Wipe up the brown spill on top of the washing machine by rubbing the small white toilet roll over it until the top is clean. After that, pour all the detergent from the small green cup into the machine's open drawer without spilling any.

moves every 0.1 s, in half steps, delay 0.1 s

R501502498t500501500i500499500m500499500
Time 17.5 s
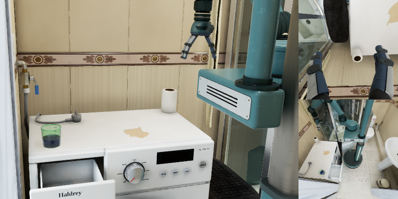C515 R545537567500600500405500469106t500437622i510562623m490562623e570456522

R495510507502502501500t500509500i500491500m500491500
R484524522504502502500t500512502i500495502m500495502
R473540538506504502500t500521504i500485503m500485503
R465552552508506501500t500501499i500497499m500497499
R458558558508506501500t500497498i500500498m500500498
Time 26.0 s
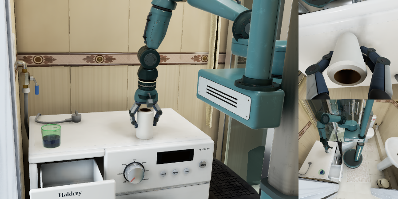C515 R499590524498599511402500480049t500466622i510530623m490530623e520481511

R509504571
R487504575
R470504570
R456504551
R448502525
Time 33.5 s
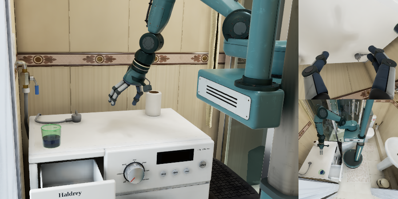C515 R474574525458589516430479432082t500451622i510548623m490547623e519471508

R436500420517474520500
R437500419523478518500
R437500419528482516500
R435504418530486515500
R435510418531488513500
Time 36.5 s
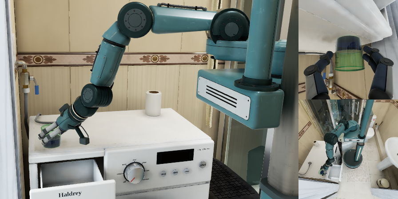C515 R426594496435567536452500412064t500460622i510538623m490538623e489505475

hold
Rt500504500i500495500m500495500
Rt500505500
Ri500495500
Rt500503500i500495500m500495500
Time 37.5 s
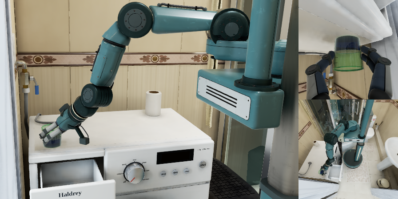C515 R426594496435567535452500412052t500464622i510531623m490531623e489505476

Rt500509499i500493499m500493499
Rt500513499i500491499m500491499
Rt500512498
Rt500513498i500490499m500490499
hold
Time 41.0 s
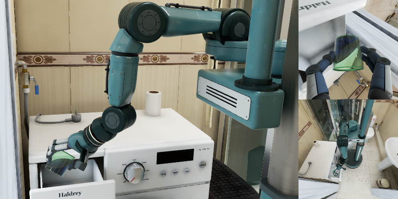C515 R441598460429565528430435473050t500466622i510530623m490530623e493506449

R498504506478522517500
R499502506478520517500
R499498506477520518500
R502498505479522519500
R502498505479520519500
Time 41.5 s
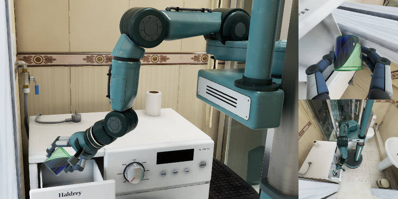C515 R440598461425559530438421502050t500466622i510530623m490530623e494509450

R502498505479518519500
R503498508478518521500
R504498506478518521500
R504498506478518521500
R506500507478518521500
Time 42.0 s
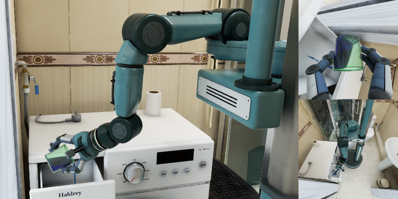C515 R440597463420551532456414528050t500466622i510530623m490530623e495512450

R506500507477516523500
R506500507477516523500
R506500507477514523500
R508500506477514523500
R508500506477514523500
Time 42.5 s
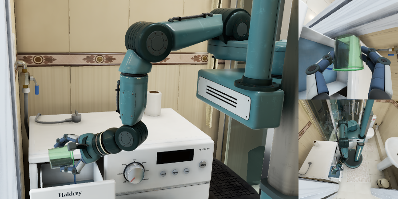C515 R441597464415541533480416551050t500466622i510530623m490530623e497517450

R508502506477514523500
R508502506477512523500
R510502507475510522500
R511502505475510522500
R509502504475510522500
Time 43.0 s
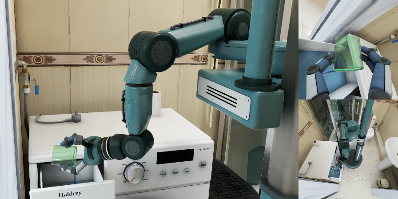C515 R443597466412531535503428570050t500466622i510530623m490530623e500522450

R509502504476510520500
R507502503480508517500
R506502502489504510500
hold
hold
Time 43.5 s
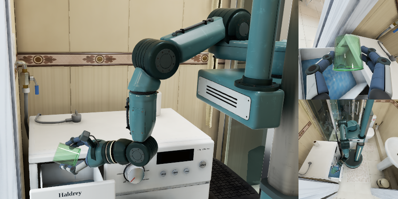C515 R444597466410525536515440579050t500466622i510530623m490530623e502526450

hold
hold
hold
hold
hold
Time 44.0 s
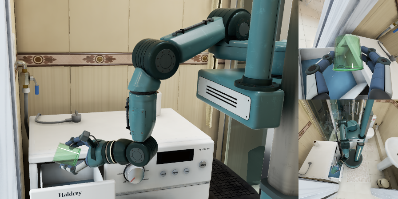C515 R444597466410525536515440579050t500466622i510530623m490530623e502526450

hold
hold
hold
hold
hold
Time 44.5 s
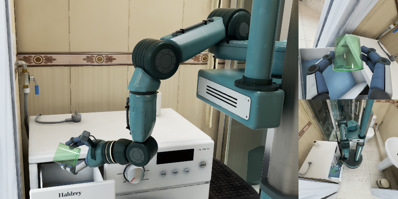C515 R444597466410525536515440579050t500466622i510530623m490530623e502526450

R499496497511496490500
R497492497523492477500
R494486493536486467500
R492482494543480462500
R492480494547476457500
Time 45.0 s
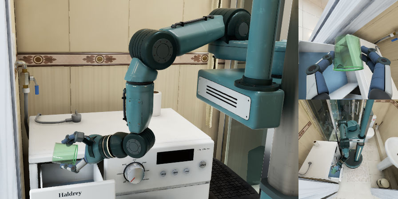C515 R443594465413536534492422562050t500466622i510530623m490530623e499517449

R492480494548472455500
R491480496547470457500
R489480500544468458500
R488480502544466458500
R489480506544462458500
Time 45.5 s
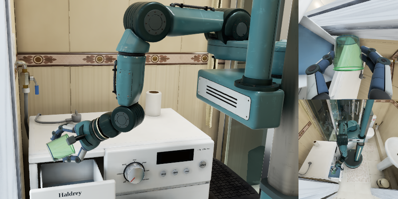C515 R440589464422555531448417517050t500466622i510530623m490530623e495502452

R486480518544460462500
R484480528544458464500
R483482539545456467500
R483486545545454471500
R484492548547454477500
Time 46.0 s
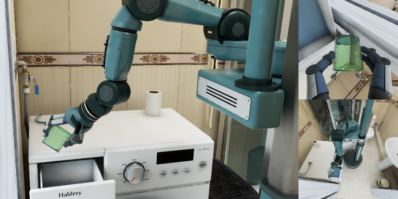C515 R435585472430566527429441461050t500466622i510530623m490530623e493493461

R483496549549454477500
R482498553549454477500
R478500556551458478500
R478504562551462476500
R477510564549468477500
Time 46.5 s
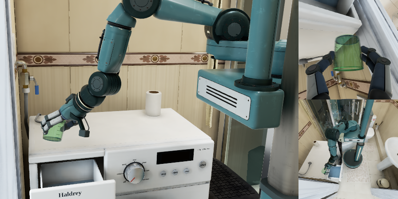C515 R429584487433568531446484418050t500466622i510530623m490530623e490493471

R481530555532482486500
R487550540
R494548524
R499534508
R503518499
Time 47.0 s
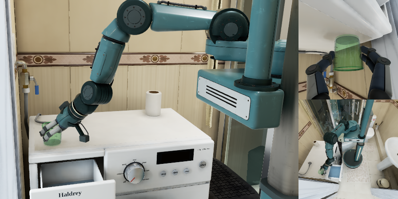C515 R426594496435567536452500412050t500466622i510530623m490530623e488504475

hold
hold
hold
Rt500507499i500495499m500495499
Rt500499500i500500501m500500501
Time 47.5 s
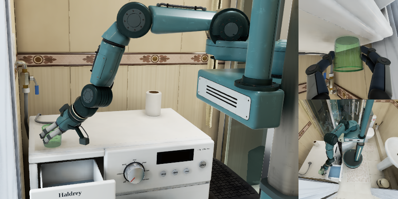C515 R426594496435567536452500412050t500466622i510530623m490530623e488505475

Rt500499500i500501500m500502500
Rt500498500i500503500m500503500
Rt500497500i500504500m500504500
Rt500492500i500509500m500509500
Rt500488500i500513500m500514500
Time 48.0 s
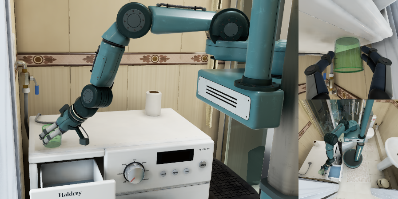C515 R426595496435567535452500412060t500461622i510535623m490535623e488505475

Rt500491500i500511500
R502500501
hold
Rm500501500
hold
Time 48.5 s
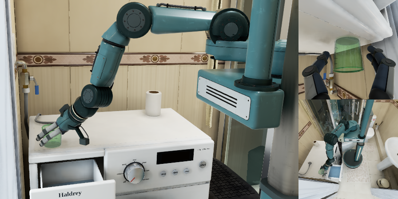C515 R426595496435567535452499412079t500453622i510546623m490547623e488505475

R509490495
R523474488
R538456482
R550438474
R556430470
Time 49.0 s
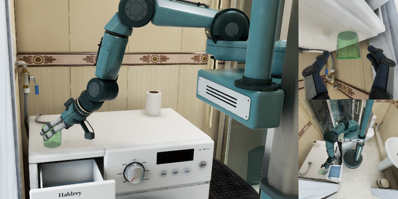C515 R433585492435567535452499412080t500452622i510546623m490547623e490494473

R557428468
R550436474
R542450479
R528470486
hold
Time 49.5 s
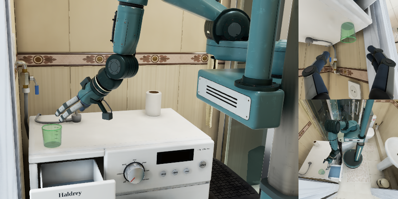C515 R445570486435567535452499412080t500452622i510546623m490547623e497477468

hold
hold
hold
hold
hold
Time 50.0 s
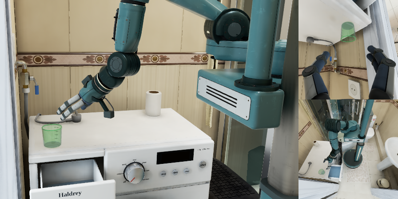C515 R445570486435567536452499412080t500452622i510546623m490547623e497477468

hold
hold
hold
hold
hold
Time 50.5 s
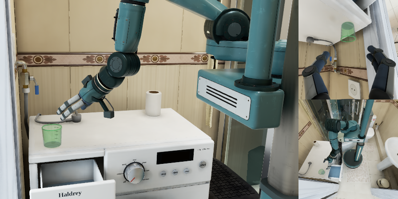C515 R445570486435567535452499412080t500452622i510546623m490547623e497477468

hold
hold
hold
hold
hold
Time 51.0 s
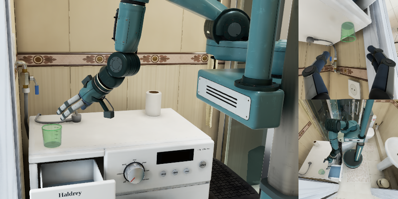C515 R445570486435567535452499412080t500452622i510546623m490547623e497477468

done
